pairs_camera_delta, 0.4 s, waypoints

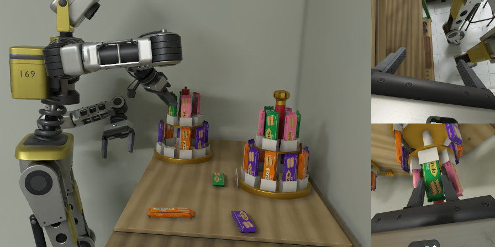R -55 -77 1435, 55 63 55, -58 -19 79, 35. L -265 111 1535, 4 89 -45, -91 22 36, 110. Base. Camera 1292, 4 -98 -20

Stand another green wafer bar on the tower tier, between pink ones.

R: position x=+0 y=+1 z=+0 rotation rx=+0.0 ry=+0.0 rz=+0.1 grip=+11 | L: position x=+0 y=+0 z=+0 | base forward=+0 left=+0 turn_left=+0.0
